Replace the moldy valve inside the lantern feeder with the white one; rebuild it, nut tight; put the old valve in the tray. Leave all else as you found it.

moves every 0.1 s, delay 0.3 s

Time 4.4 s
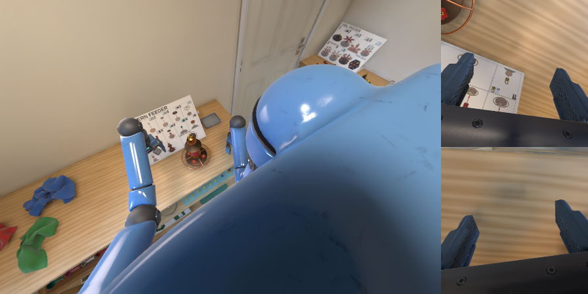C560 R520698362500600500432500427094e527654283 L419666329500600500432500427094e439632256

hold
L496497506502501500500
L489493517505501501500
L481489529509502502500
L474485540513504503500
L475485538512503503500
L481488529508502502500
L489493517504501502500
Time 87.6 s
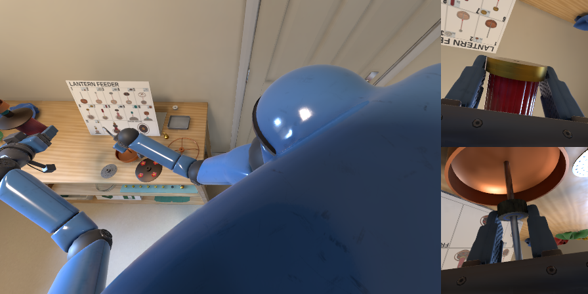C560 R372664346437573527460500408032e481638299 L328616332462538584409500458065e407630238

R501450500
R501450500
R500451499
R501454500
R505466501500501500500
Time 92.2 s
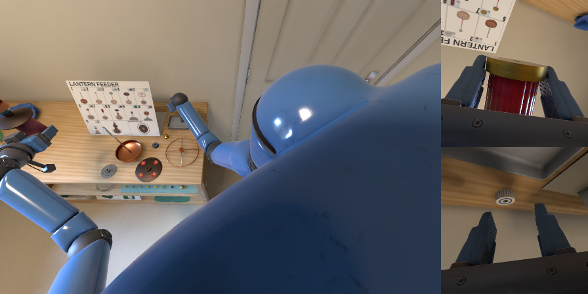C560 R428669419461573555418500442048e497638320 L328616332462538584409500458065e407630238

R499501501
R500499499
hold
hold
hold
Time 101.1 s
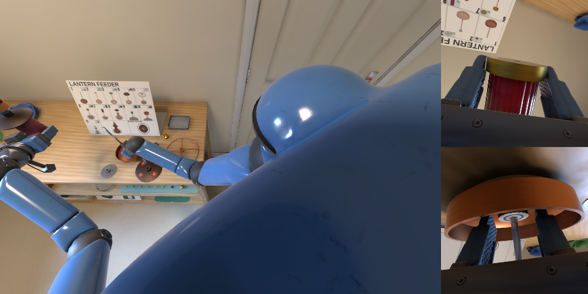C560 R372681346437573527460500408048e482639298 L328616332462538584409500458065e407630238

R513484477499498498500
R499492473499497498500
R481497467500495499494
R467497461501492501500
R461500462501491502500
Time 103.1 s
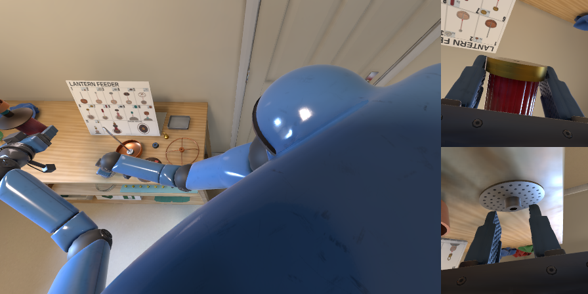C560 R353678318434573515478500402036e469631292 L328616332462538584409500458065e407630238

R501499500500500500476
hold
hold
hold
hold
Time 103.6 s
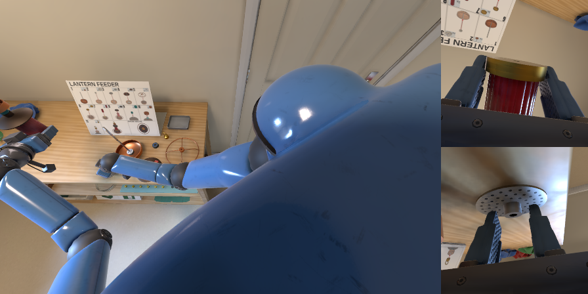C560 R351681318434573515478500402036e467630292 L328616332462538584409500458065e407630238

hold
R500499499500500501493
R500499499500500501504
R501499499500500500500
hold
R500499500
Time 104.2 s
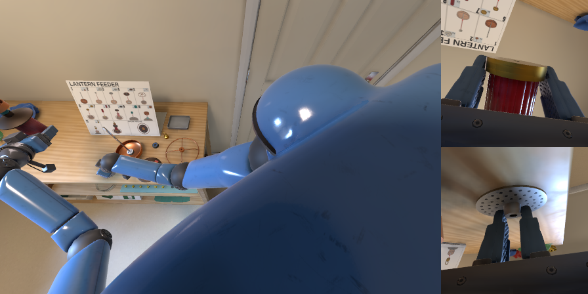C560 R351681318433573515478500402018e467630292 L328616332462538584409500458065e407630238

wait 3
R501488500
R502474501
R504461503500501500500
R507452505500503500500
R508448507500503500500
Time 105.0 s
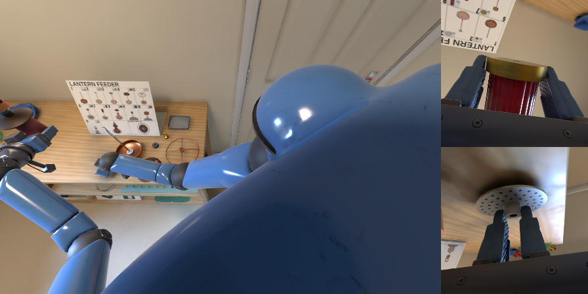C560 R351678318433573515478500402018e468630292 L328616332462538584409500458065e407630238

R509447509500503500500
R509447510500504500500
R508447511500504500500
R508448513500503500500
R509451515500502500500
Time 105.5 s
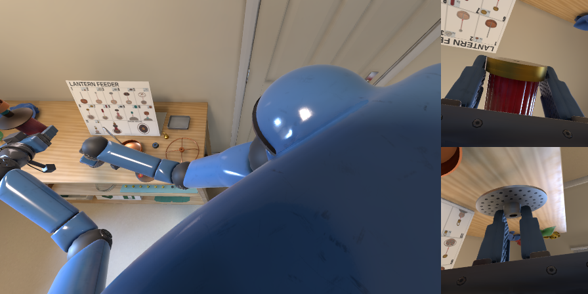C560 R354651322434573518473500404018e468630293 L328616332462538584409500458065e407630238

R513454520500503500500
R519459526500504500500
R523466529500505500500
R525474531500505500500
R522486527501504500500
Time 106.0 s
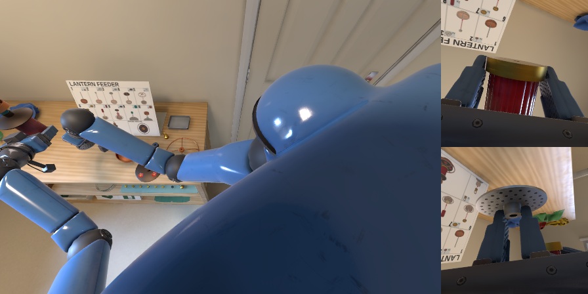C560 R360624331435573522468500405018e464624298 L328616332462538584409500458065e407630238

R517499520501503500500
R510509511500502500500
R505513505
R502509501
R501503500
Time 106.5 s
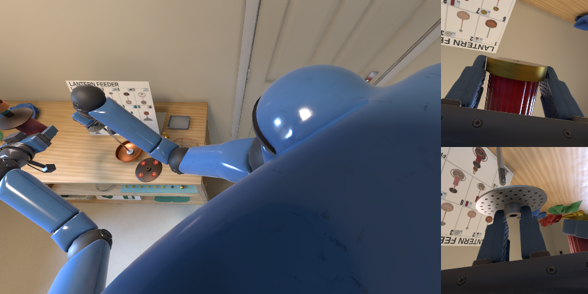C560 R371617345437573527461500408018e465624305 L328616332462538584409500458065e407630238

hold
hold
R501503499
R501506499
R500507499
R500507500
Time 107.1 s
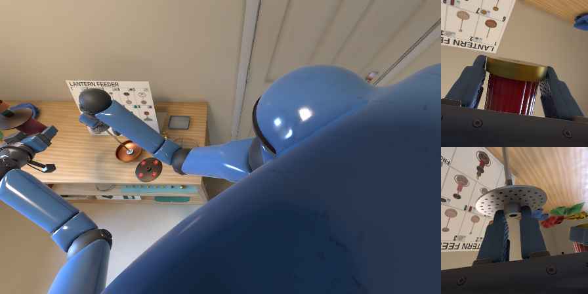C560 R372620346437573527460500408018e467626305 L328616332462538584409500458065e407630238

hold
hold
R501499499
hold
hold
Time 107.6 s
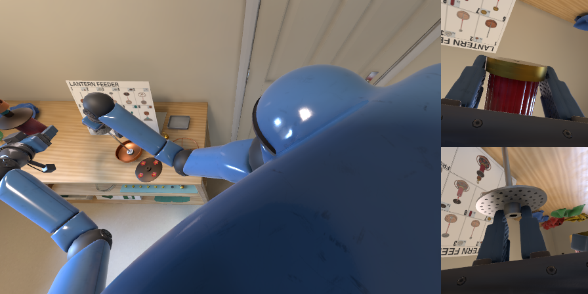C560 R372624346437573527460500408018e469627304 L328616332462538584409500458065e407630238

hold
R501510500
R501523500
R501537500
R501546499
R501550499
R500550500
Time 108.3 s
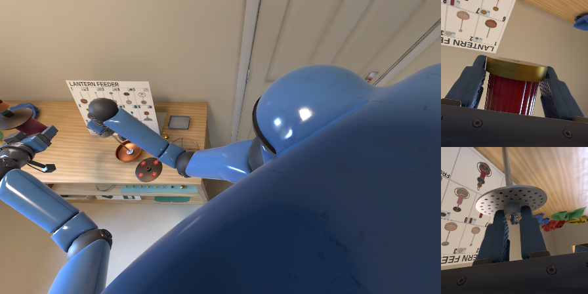C560 R372629346437573527460500408018e471629303 L328616332462538584409500458065e407630238

R500550500
R501549499
R501546499
R501541500
R501530500
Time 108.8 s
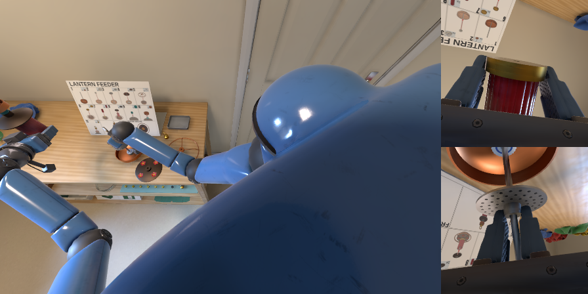C560 R372659346437573527460500408018e479637300 L328616332462538584409500458065e406630238

R501517499500501500518
R501507499
hold
hold
hold
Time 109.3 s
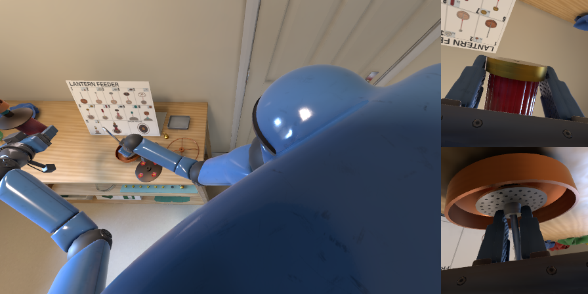C560 R372677346437573527460500408018e482639298 L328616332462538584409500458065e407630238

hold
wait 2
R507492497
R515485493500500500506
R524484488
R532486483
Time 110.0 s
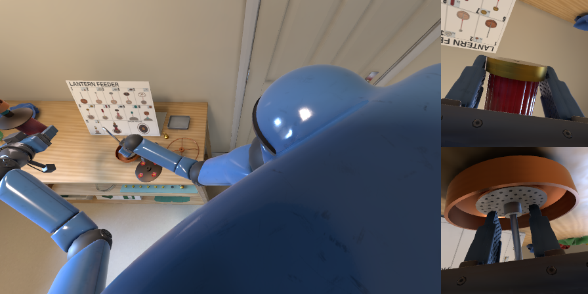C560 R372677346437573527460500408036e482639298 L328616332462538584409500458065e407630238

R539493478
R542499474500499500500
R541503469500497500500
R539504466500495500500
R537503467500495500500
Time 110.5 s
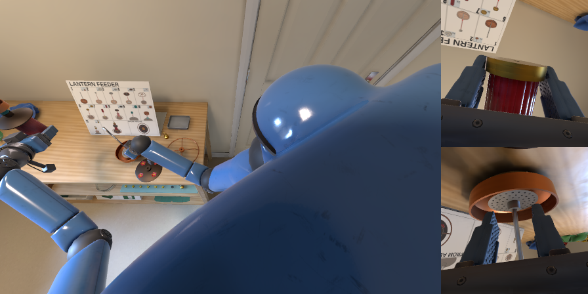C560 R386670338437573527460500408042e495647292 L328616332462538584409500458065e407630238

R533502471500496500500
R522503480
R511505489500499500500
R503504495500499500500
hold
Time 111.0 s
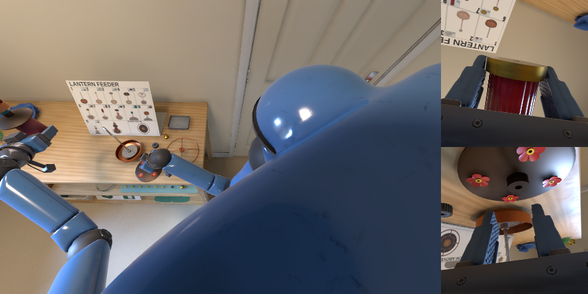C560 R407671322436573523466500406042e517653282 L328616332462538584409500458065e406630238

R500499500
hold
hold
hold
R496505502
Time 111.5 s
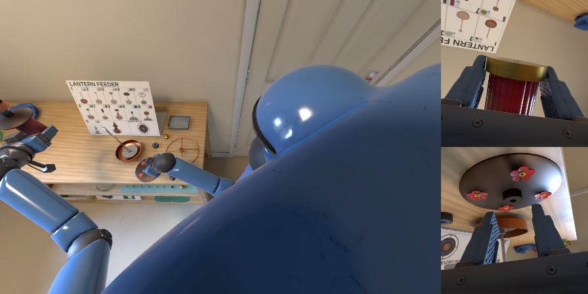C560 R410673319435573522468500405042e520653281 L328616332462538584409500458065e407630238

R490511503
R487514504
R487515504
R490512504
R494508502
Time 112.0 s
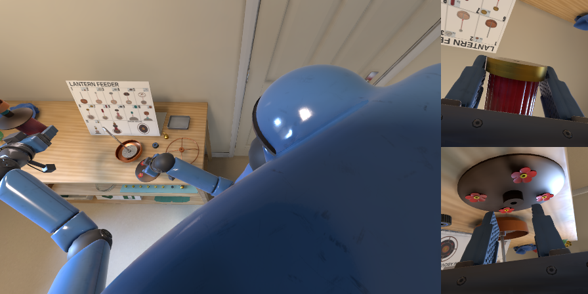C560 R408675320435573522468500405042e519653282 L328616332462538584409500458065e406630238

R497504501
hold
hold
R501499499500500500474
hold
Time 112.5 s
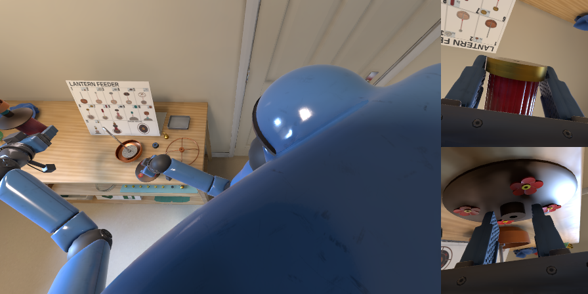C560 R403681321435573522468500405042e515653283 L328616332462538584409500458065e407630238

hold
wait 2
R500499500
hold
hold
R501488500
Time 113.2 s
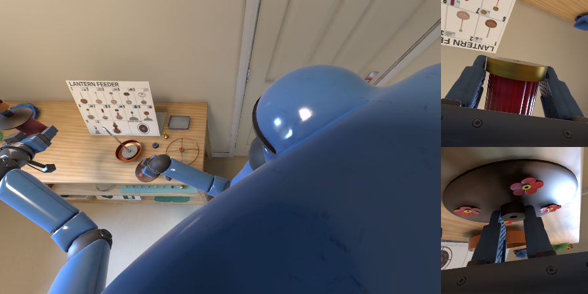C560 R403681321435573522468500405025e515653283 L328616332462538584409500458065e407630238

R500475501
R498462503
R497454504500501500500
R496450506500502500500
R494449508500502500500
R493450509500503500500
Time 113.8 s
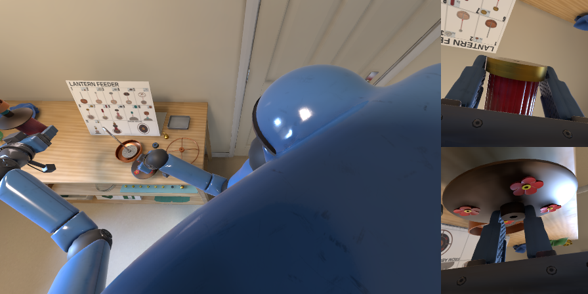C560 R402669322435573522467500405025e512652284 L328616332462538584409500458065e407630238

R493450509500503500500
R492450508500502500500
R491450508501502500500
R487454509501502500500
R482459511500502501500
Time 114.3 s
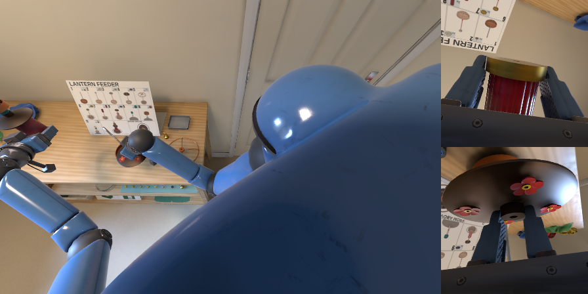C560 R399641327437573525463500407025e497648289 L328616332462538584409500458065e407630238

R476466516
R471471521
R468478524
R468486524
R473496521
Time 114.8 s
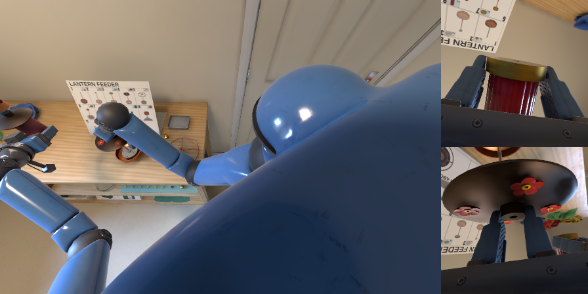C560 R390621333437573527460500408025e478636298 L328616332462538584409500458065e407630238

R479505516
R488512509
R495514504
R499510501
hold
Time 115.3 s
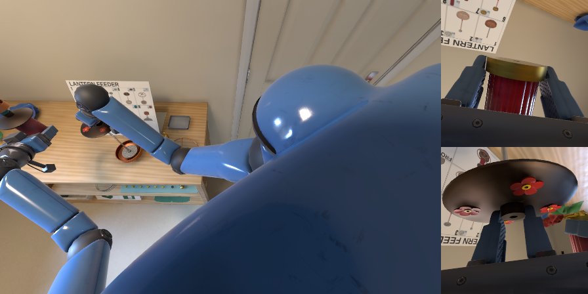C560 R374616345437573527460500408025e467625305 L328616332462538584409500458065e407630238

hold
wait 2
R501502499
R501506499
R501507499
R501506499
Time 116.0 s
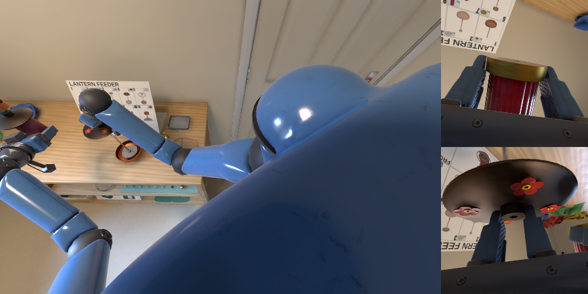C560 R372620346437573527460500408025e467626305 L328616332462538584409500458065e407630238

R501504499
hold
hold
hold
R501508500
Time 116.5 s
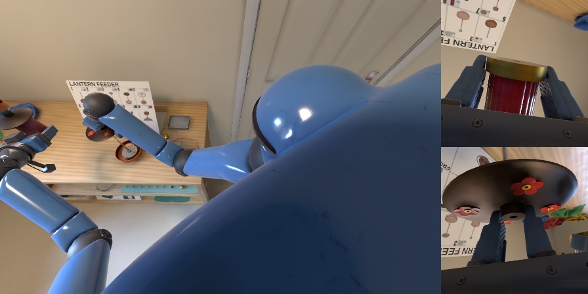C560 R372624346437573527460500408025e469627304 L328616332462538584409500458065e407630238

R501520500
R501533500
R501542499
R501546499
R501547499
R501547499
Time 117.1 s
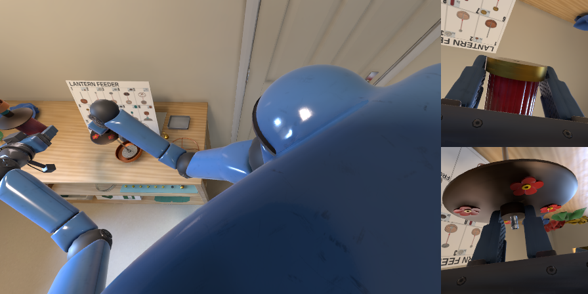C560 R372633346437573527460500408025e472631303 L328616332462538584409500458065e407630238

R501546499
R501542499
R501536500
R501526500
R501516499500500500516
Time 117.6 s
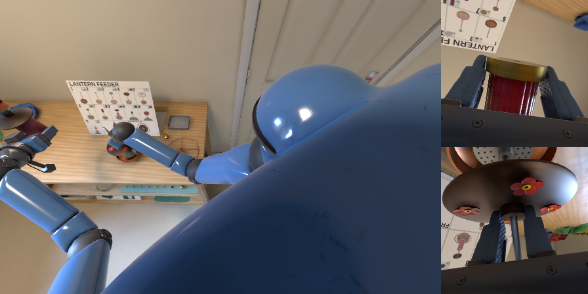C560 R372660346437573527460500408025e480637299 L328616332462538584409500458065e407630238

R501506499
R501501499
hold
hold
hold
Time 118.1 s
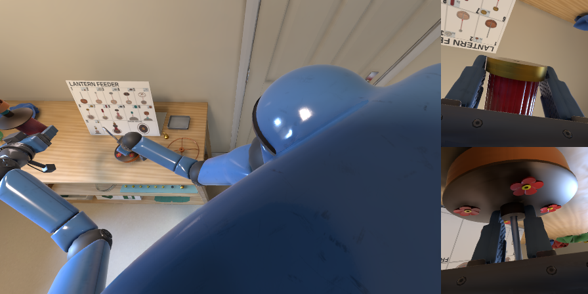C560 R372673346437573527460500408031e482639298 L328616332462538584409500458065e407630238

R507492497
R515484494
R525480491500501500500
R533480489500502500500
R540486489500503499500
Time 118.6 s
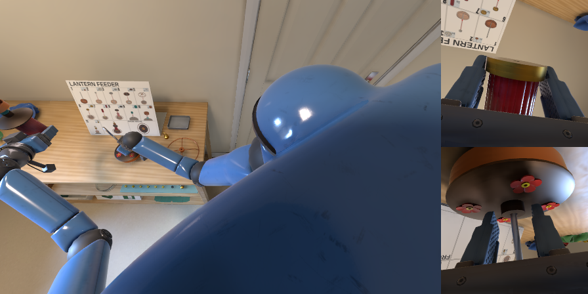C560 R374671345437573527460500408041e483640298 L328616332462538584409500458065e407630238

R544494491500504499500
R548502493500505500500
R550506495500507500500
R551506499500509500500
R551504503500511500500
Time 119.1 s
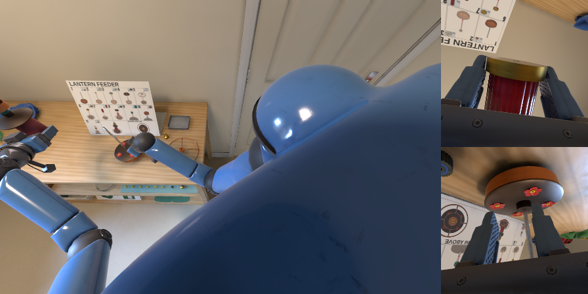C560 R394664340439573530456500410041e496647292 L328616332462538584409500458065e407630238

R551503504500509500500
R552502505500507500500
R552502504500505500500
R551502504500504500500
R548504504500504500500
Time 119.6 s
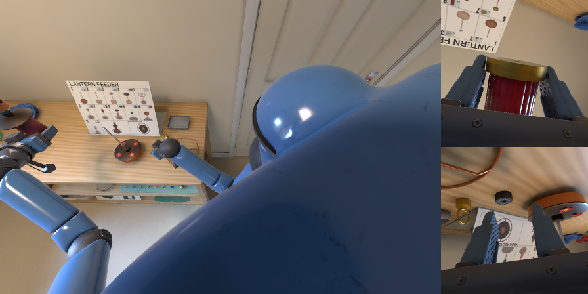C560 R422666340444573539442500418041e518653283 L328616332462538584409500458065e407630238

R542505504501504500500
R528506505
R515506505500501499500
R506505503
hold
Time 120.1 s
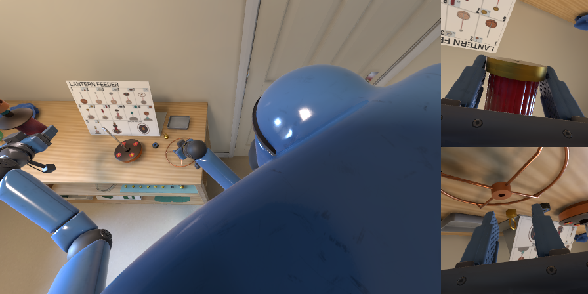C560 R448668343447573544436500423041e537653271 L328616332462538584409500458065e406630238

hold
hold
R494508505
R487517511
R486519512
